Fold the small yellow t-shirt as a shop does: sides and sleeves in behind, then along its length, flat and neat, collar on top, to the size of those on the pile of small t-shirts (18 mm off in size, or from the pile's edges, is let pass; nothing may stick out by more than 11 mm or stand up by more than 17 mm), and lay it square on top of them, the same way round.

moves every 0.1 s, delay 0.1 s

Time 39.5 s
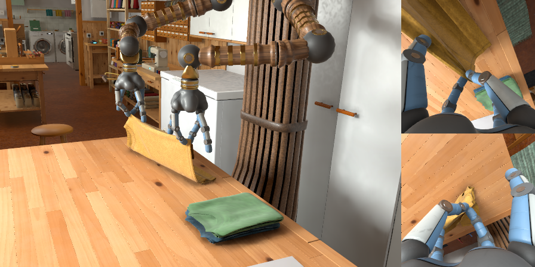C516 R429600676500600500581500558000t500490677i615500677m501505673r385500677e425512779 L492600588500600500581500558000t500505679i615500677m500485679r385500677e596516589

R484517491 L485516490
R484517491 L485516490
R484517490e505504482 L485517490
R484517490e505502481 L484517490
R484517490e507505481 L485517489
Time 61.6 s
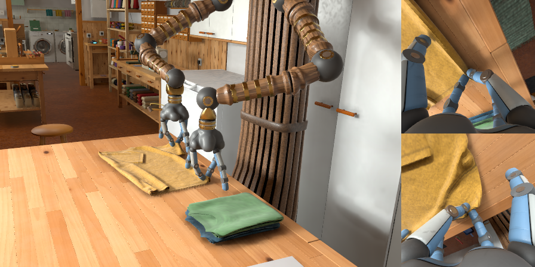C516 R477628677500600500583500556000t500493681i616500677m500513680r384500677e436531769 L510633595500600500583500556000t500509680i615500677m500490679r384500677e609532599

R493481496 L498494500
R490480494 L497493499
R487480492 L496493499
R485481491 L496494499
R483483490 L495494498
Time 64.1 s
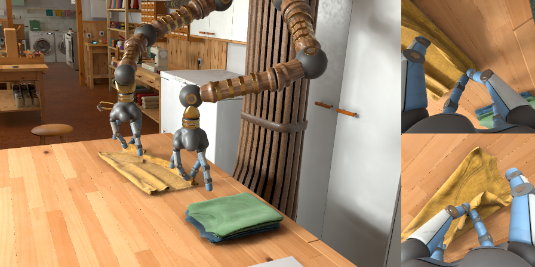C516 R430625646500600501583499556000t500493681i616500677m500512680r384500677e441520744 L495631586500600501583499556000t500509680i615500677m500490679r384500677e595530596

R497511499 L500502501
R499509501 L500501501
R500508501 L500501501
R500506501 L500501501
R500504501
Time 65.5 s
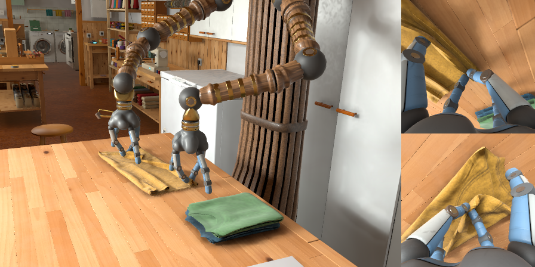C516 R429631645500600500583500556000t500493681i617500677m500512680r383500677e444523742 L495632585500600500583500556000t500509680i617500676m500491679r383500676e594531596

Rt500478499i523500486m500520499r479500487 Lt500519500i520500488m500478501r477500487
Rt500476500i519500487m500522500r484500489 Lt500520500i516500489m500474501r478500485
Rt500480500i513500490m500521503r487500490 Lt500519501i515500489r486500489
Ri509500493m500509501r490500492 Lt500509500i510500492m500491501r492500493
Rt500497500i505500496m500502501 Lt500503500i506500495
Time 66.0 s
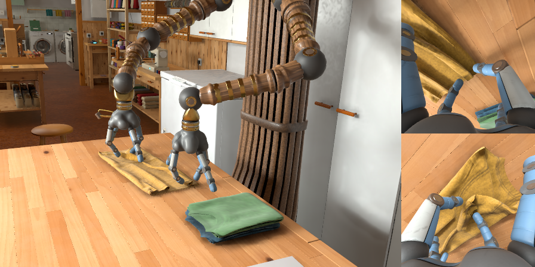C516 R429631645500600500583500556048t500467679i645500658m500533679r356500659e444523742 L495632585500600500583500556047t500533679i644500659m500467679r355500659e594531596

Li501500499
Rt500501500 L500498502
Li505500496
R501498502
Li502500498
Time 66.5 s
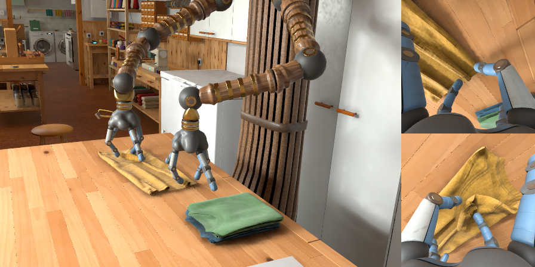C516 R429630645500600500583500556047t500467679i646500658m500533679r354500658e444523742 L495632585500600500583500556046t500533679i646500658m500467679r355500658e594530596

L501498501
hold
R501498501 L500498501
hold
L500498502499500500500
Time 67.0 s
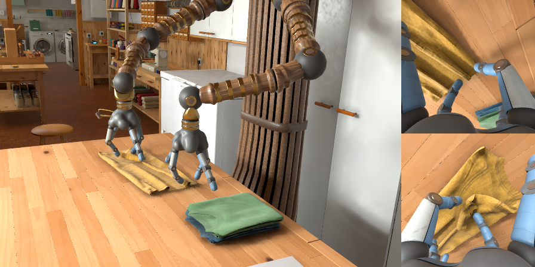C516 R429630645500600500583500556046t500467679i646500658m500533679r354500658e444523742 L495632585500600500583500556046t500533679i646500657m500467679r355500658e594530596

R500499502
R500498502
L501499501
hold
hold
hold
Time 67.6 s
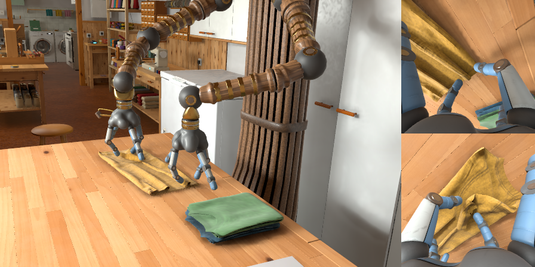C516 R429630645500600500583500556046t500467679i646500658m500533679r354500658e444523742 L495631585500600500583500556046t500533679i646500657m500467679r355500658e595530596

R502499502499500500500 L500498501500500501500
R503498502 L500498502499500501500
R504498502499500502500 L500498503499500502500
R506497501498500503500 L499497503498500503500
R508497501497500504500 L498497503497500504500
R509497502497500505500 L498497504497500505500
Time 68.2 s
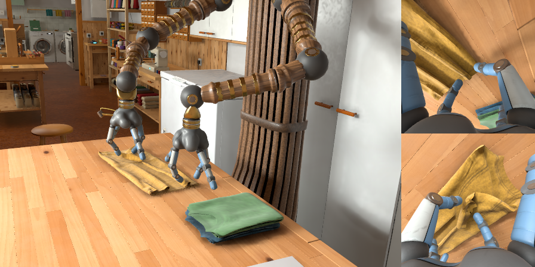C516 R431629645496600498583504556046t500467679i646500658m500533679r354500658e442523745 L494631586496600497583504556046t500533679i646500657m500467679r355500658e598531597

R510498502496500506500e496498505 L498498504497500506500
R511498501495500506500 L497498503496500507500
R510498502495500507500 L497498503495500508500e512504504
R509499501495500507500 L497498503495500508500
R507500500496500506500 L497499503496501507500
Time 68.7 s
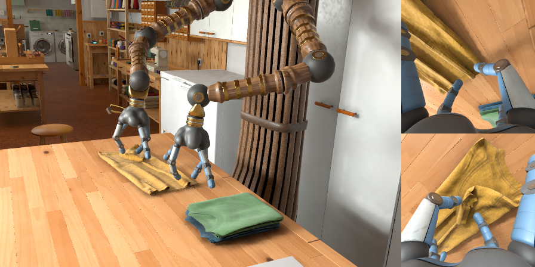C516 R436628645484598490581519555046t500467679i646500658m500533679r354500658e439523750 L492630587484598490581519555046t500533679i646500657m500467679r355500658e605533599

R504501500497500505500 L497500502497500506500
R502503500 L497502500498500503500
R502504500 L497504500499500501500
R501505500 L496504500
R501504500 L497503500
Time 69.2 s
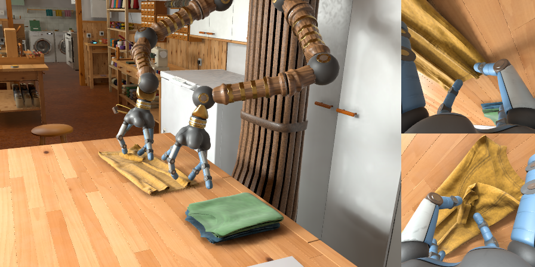C516 R437630644479597486580525554046t500467679i646500658m500533679r354500658e440524750 L490631586478597487580526554046t500533679i646500657m500467679r355500658e606536601

R501502499 L497501499
R500499498 L496500499
R498499496 L494499498
R497499495 L493499497
R496499494 L494499497
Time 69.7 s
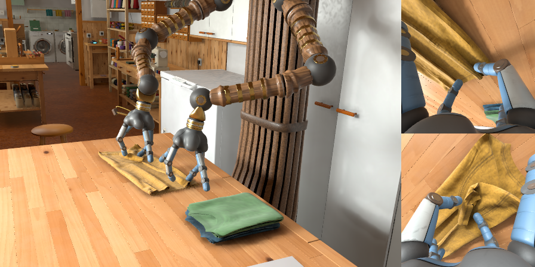C516 R437631642479597486580525554046t500467679i646500658m500533679r354500658e441524748 L487632585478597487580526554046t500533679i646500657m500467679r355500658e603536600

R495499494 L494499498
R496499495 L494499498
R497499495 L494499498
R497498495 L495498498
R497498496 L495498498
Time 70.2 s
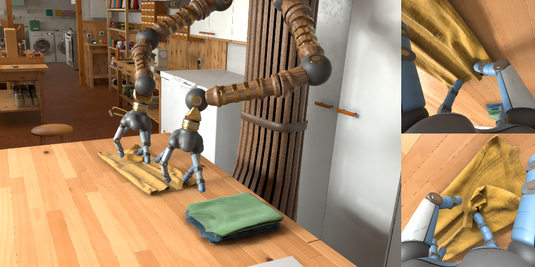C516 R434631638479597487580525554046t500467679i646500658m500533679r354500658e443524744 L484632583478597487580526554046t500533679i646500657m500467679r355500658e600536600

R497498496 L496498498e491496497
R498498497 L496499499
R499498498 L497498499
R499499499 L498498500
R499499499
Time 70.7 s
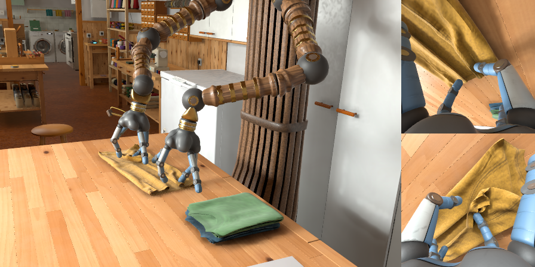C516 R433630635479597486580525554046t500467679i646500658m500533679r354500658e444523742 L481632581478597487580526554046t500533679i646500657m500467679r355500658e598534599

L500499501
hold
hold
R500499502 L500499501
R499499502
R497499503 L500499501
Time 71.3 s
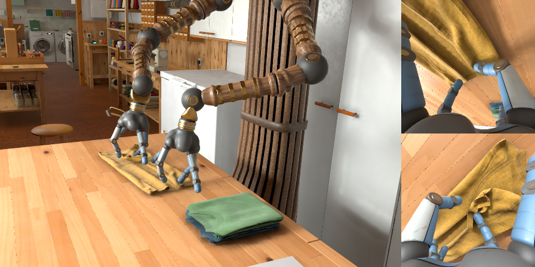C516 R433630635479597486580525554046t500467679i646500658m500533679r354500658e444523742 L481632581478597487580526554046t500533679i646500657m500467679r355500658e597534599

R496498503500500501500 L500499500
R496498503 L499498500
R495499504 L499497500
R492499504 L499497500
R491498504 L499496499
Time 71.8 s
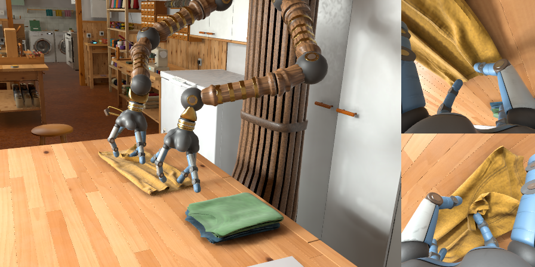C516 R429630636478597487580526554046t500467679i646500658m500533679r354500658e443523743 L480631581478597487580526554046t500533679i646500657m500467679r355500658e597534599

R491497504 L499495499
R491498504500500501500 L499495499
R491498504 L499493499
R491498504 L500491498
R491498503 L501490498
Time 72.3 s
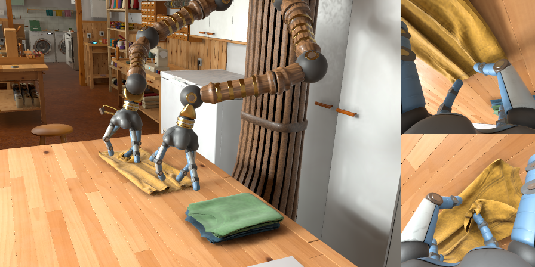C516 R423629637477596487580526554046t500467679i646500658m500533679r354500658e442522744 L480627579478597487580526554046t500533679i646500657m500467679r355500658e597533598

R491498503 L501490498
R490498503e500496496 L502489498
R490498502 L503488497
R491497501 L504487497
R492498501 L506486497
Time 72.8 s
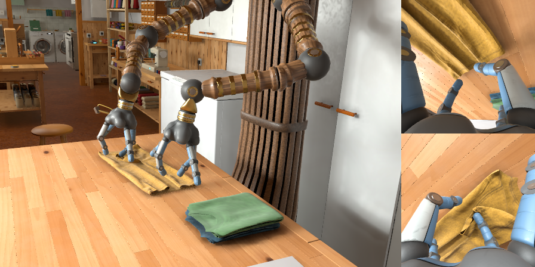C516 R419628638477597487580526554046t500467679i646500658m500533679r354500658e441521744 L481622577478597487580526554046t500533679i646500657m500467679r355500658e599530596

R491498501 L507486497e502491495
R491498500 L507485498
R491498500 L508485498
R491498500 L508485499
R492497500 L508486501
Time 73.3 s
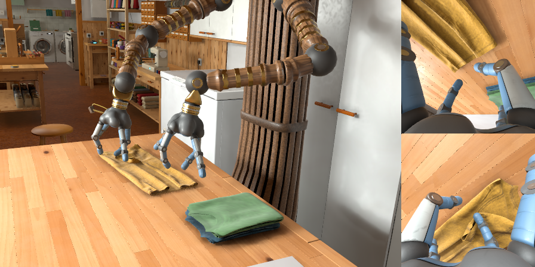C516 R413628637477597487580526554046t500467679i646500658m500533679r354500658e442520743 L485615575477596486580526554046t500533679i646500657m500467679r355500658e603526594

R493497500 L508487502
R495498500 L507489502
R496498500 L505491501
L503494501
R499499501 L502496501
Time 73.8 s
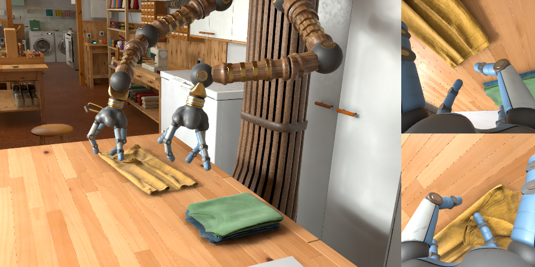C516 R410627636477597487580526554046t500467679i646500658m500533679r354500658e442520742 L488610575478596486580526554046t500533679i646500657m500467679r355500658e607524594

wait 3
L501499502
R500498502
R500496502
R500492501
R500487501
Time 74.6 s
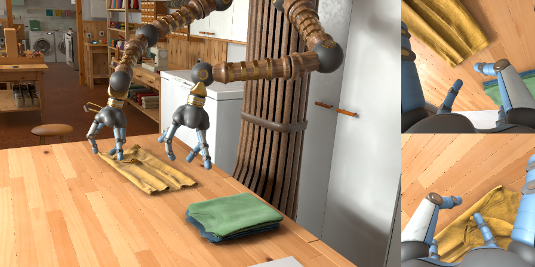C516 R410626636477596487580526554046t500467679i646500658m500533679r354500658e442519742 L488609575478597487580526554046t500533679i646500657m500467679r355500658e607524594

R500483501
R499479502
R499477501500501499500
R500477502500501498500e495488498
R502477501502500496500
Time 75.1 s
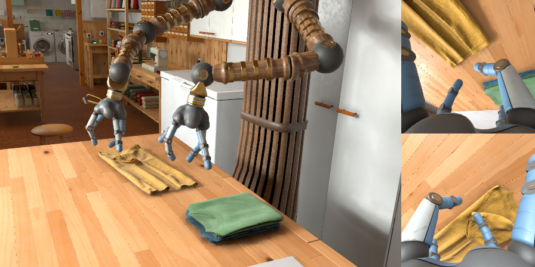C516 R410616636478597487580526554046t500467679i646500658m500533679r354500658e438514745 L488609575478597487580526554046t500533679i646500657m500467679r355500658e607524594

R501476502503499494500
R503477502504500493500
R504478503504500493500
R506478503504500493500
R507478504505500493500
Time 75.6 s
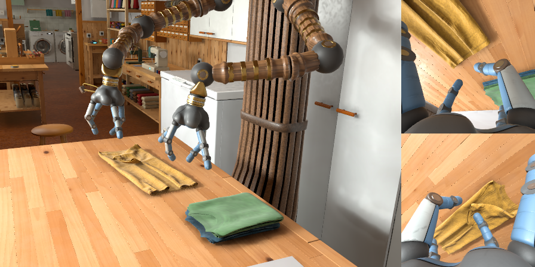C516 R411603637490599493582512555046t500467679i646500658m500533679r354500658e437508742 L488609575478597487580526554046t500533679i646500657m500467679r355500658e607524594

R507479504505500493500
R506482504504500494500
R505487503502500496500
R504492503501500497500
R502496503501500498500
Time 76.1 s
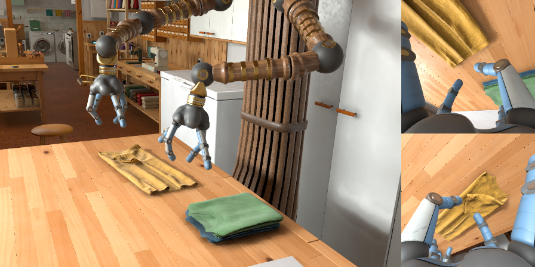C516 R414595638499600499583502556046t500467679i646500658m500533679r354500658e437505740 L488609575478597487580526554046t500533679i646500657m500467679r355500658e607524594

R501498502
hold
hold
hold
R501500504e501496496
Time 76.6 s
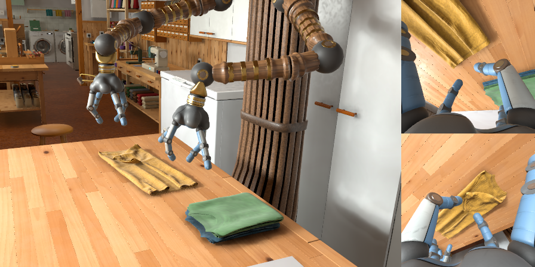C516 R415594638500600500583500556046t500467679i646500658m500533679r354500658e437505739 L488609575478597487580526554046t500533679i646500657m500467679r355500658e607524594

R502501506e500498499
R503503509500500501500
R505505512499500501500
R507507516499500501500
R507510519499500502500
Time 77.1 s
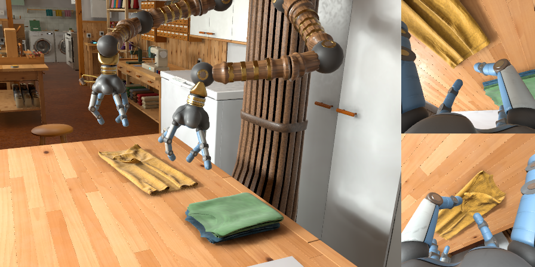C516 R416596642499600499583502556046t500467679i646500658m500533679r354500658e434506745 L488609575478597487580526554046t500533679i646500657m500467679r355500658e607524594

R509513521499500502500
R510514523499500502500
R510516524499500502500
R510517523498500502500
R511517521498500502500e497510518
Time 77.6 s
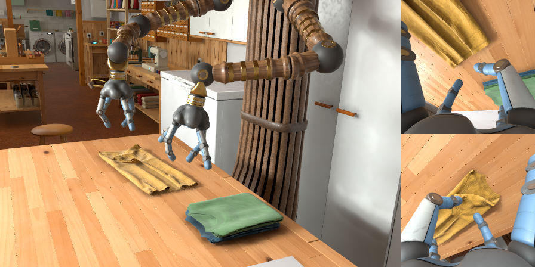C516 R421604653494600497583507556046t500467679i646500658m500533679r354500658e430512759 L488609575478597487580526554046t500533679i646500657m500467679r355500658e607524594

R510517519499500502500e498507514
R510518518499500502500
R510519517
R509519516
R509520514
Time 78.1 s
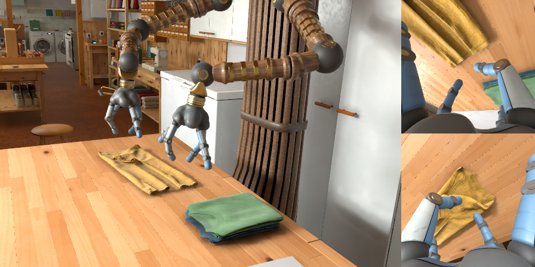C516 R426615662491599495583511555046t500467679i646500658m500533679r354500658e430517768 L488609575478597487580526554046t500533679i646500657m500467679r355500658e607524594

R508520513
R508520511
R506517509
R505515507
R503512505
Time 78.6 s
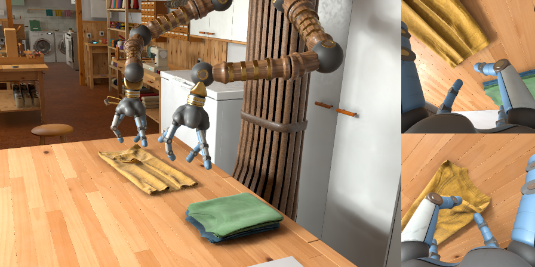C516 R430626668491599495583510555046t500467679i646500658m500533679r354500658e431523771 L488609575478597487580526554046t500533679i646500657m500467679r355500658e607524594

R503511504
R503510503
R503509503
R502506503
R501504502
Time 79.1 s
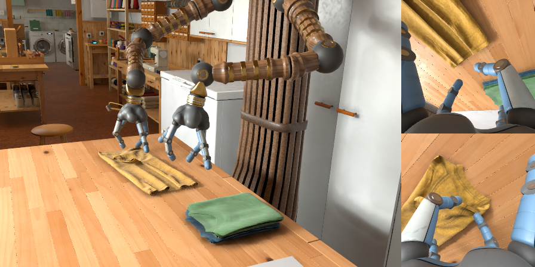C516 R431631669491599495583510556046t500467679i646500658m500533679r354500658e433526771 L488609575478597487580526554046t500533679i646500657m500467679r355500658e607524594

R501503502
R501503502
hold
R501501501
R501500501
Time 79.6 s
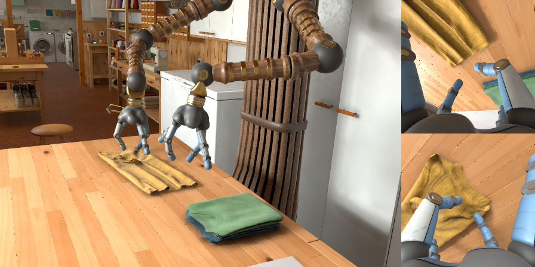C516 R432633669491599495583510556046t500467679i646500658m500533679r354500658e433527771 L488609575478597487580526554046t500533679i646500657m500467679r355500658e607524594

hold
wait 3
R500500501
R500501501
hold
hold
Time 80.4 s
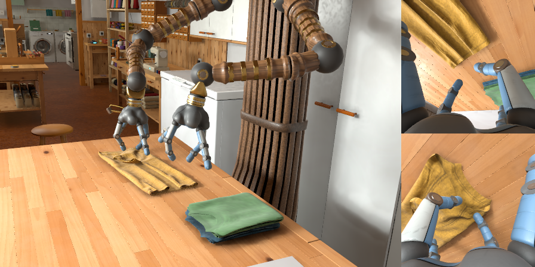C516 R431633669491599495583510555046t500467679i646500658m500533679r354500658e434527771 L488609575478597487580526554046t500533679i646500657m500467679r355500658e607524594

R501500502
hold
hold
R500500501
R500501501
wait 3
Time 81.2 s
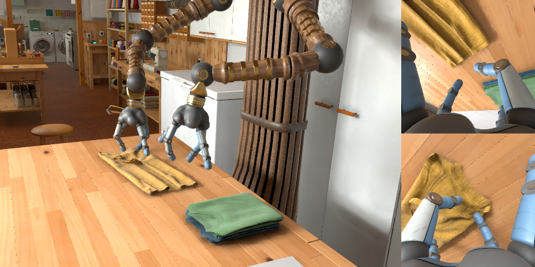C516 R432634669491599495583510556046t500467679i646500658m500533679r354500658e434527771 L488609575478597487580526554046t500533679i646500657m500467679r355500658e607524594

R500499501m500500499
R501497501
R501495502
R500493502
R500491501m500500501
R500489501
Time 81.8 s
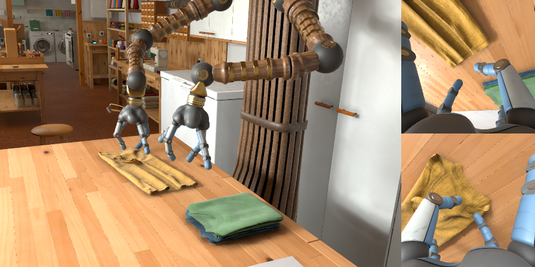C516 R432631669491599495583510555046t500467679i646500658m500533679r354500658e433526771 L488609575478597487580526554046t500533679i646500657m500467679r355500658e607524594

R500488501
R500488501
R501489500500499501500
R501491499
R502493495499500502500
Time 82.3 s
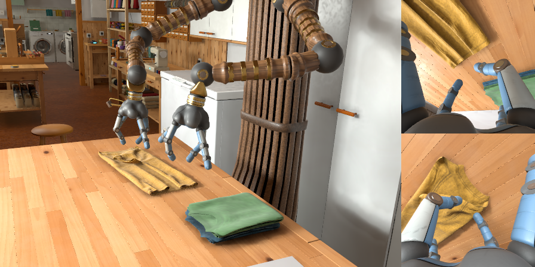C516 R432625668490599494582511556046t500467679i646500658m500533679r354500658e431523772 L488609575478597487580526554046t500533679i646500657m500467679r355500658e607524594

R503494490498500503500
R505494483497500503500
R506495478497500504500
R507496475498500504500
R507496474498500504500
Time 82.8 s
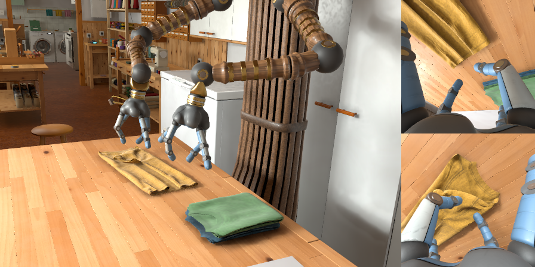C516 R434622656484598491581519555046t500467679i646500658m500532679r354500658e434523764 L488609575478597487580526554046t500533679i646500657m500467679r355500658e607524594

R506496475497500504500e507496475
R505498476497500504500
R503500479
R503502481
R501505482
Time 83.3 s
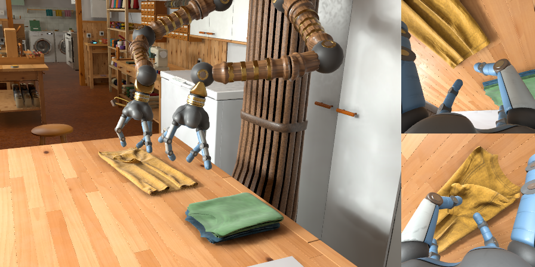C516 R436623644479597488580524555046t500467679i646500658m500532679r354500658e438522752 L488609575478597487580526554046t500533679i646500657m500467679r355500658e607524594

R501508483
R501510483
R501510484
R501510486
R500508487
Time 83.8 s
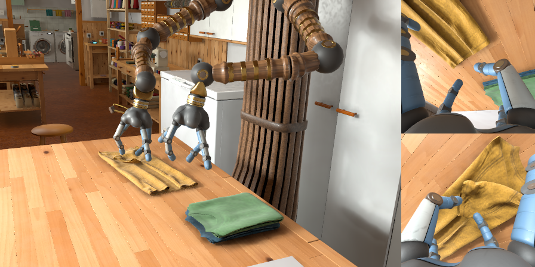C516 R436629634480597488580523555046t500467679i646500658m500532679r354500658e445524741 L488609575478597487580526554046t500533679i646500657m500467679r355500658e607524594

R499505489
R499503491
R499502492
R500501493
R499501494
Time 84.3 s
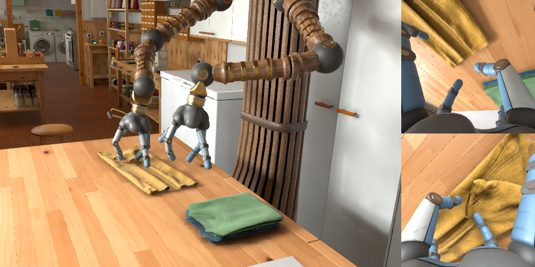C516 R435631628480597488580524555046t500467679i646500658m500532679r354500658e450525735 L488609575478597487580526554046t500533679i646500657m500467679r355500658e607524594

R499501494
R499500494
R500499494
R499499493
R499499493
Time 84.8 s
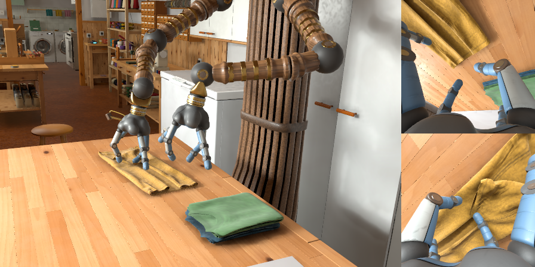C516 R435631624479597488580524555046t500467679i646500658m500532679r354500658e453524731 L488609575478597487580526554046t500533679i646500657m500467679r355500658e607524594

R500499493
R500499494
R500499494
R500499494
R499499496
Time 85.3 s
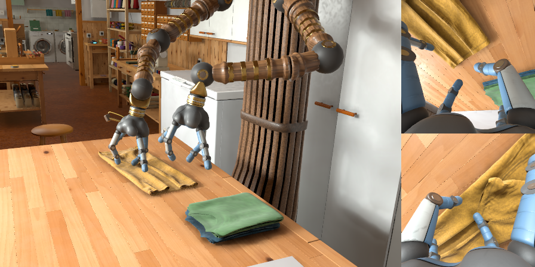C516 R434631620480597488580524555046t500467679i646500658m500532679r354500658e457524726 L488609575478597487580526554046t500533679i646500657m500467679r355500658e607524594

R500499497
hold
R501499500
hold
hold
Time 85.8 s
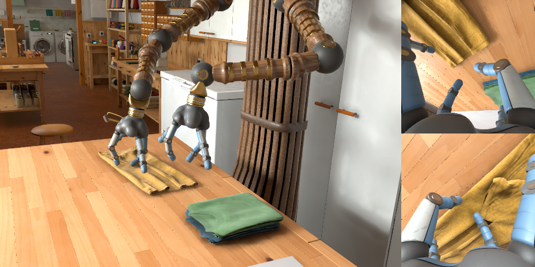C516 R434631618479597488580524555046t500467679i646500658m500532679r354500658e459524724 L488609575478597487580526554046t500533679i646500657m500467679r355500658e607524594

hold
R500496502
R500493502
R500488501
R501484500
R500480499e497489497
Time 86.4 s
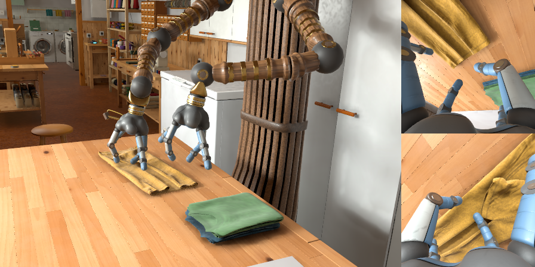C516 R434626618479597488580524555046t500467679i646500658m500532679r354500658e457522725 L488609575478597487580526554046t500533679i646500657m500467679r355500658e607524594

R500480498e498488495
R499480496501500497500
R499481494503500494500
R499481490504500493500
R498482488504500493500
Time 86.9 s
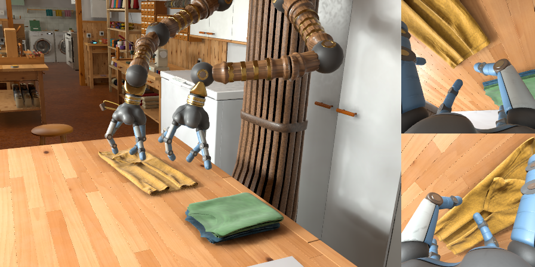C516 R433616613488599492582515556046t500467679i646500658m500532679r354500658e458515719 L488609575478597487580526554046t500533679i646500657m500467679r355500658e607524594

R498485488504500494500
R499489490503500496500
R501492495501500498500
R502495501
hold
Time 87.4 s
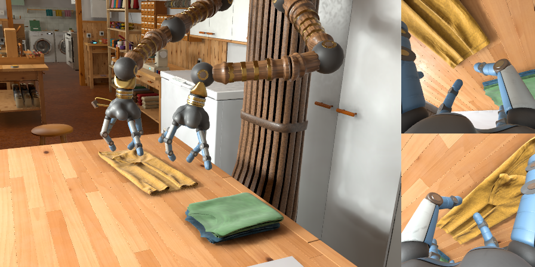C516 R433612608494600495582508556046t500467679i646500658m500532679r354500658e475510704 L488609575478597487580526554046t500533679i646500657m500467679r355500658e607524594

hold
R501498506
hold
hold
R503498505500500500500
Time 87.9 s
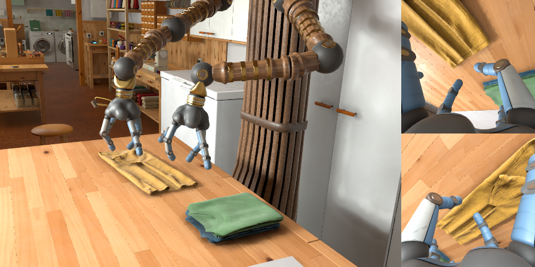C516 R432612608493600495582508556046t500467679i646500658m500532679r354500658e474510705 L488609575478597487580526554046t500533679i646500657m500467679r355500658e607524594

hold
L500499502
R501497507 L500499503 B500501500
R501497508 L499499504 B501502500
R501498509 L499499505 B501503500
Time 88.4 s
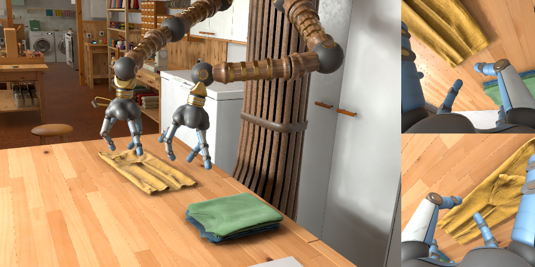C516 R432612609493600496582508556046t500467679i646500658m500532679r354500658e472510706 L488609575478597487580526554046t500533679i646500657m500467679r355500658e607524594

R502499508 L499499506 B501505500
R501499509 L499499507 B502506500
R500498510 L500499507 B502506500
R499498511 L499500508 B502507500
R498498512 L498499510 B502508500
